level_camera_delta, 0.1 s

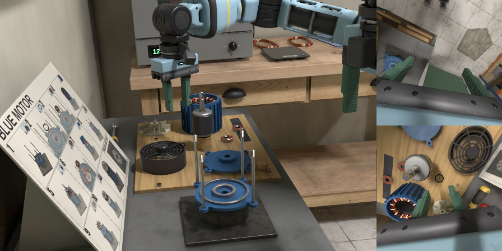R -47 354 1060, 0 100 1, -77 0 -63, 42. L 248 228 579, 0 100 0, 29 0 -96, 110. Base. Camera 479, -2 36 93, 100 6 0

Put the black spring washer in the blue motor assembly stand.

R499544502500501500500 L500500500
